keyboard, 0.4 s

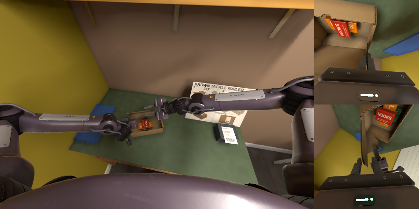R -57 503 342, -82 53 21, 14 54 -83, 30. L -184 608 337, -12 72 68, -98 2 -19, 2. Base. Head 2 52. Camera 758, 0 79 61, 100 0 0

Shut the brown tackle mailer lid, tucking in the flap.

R> a2 f2 L> x2
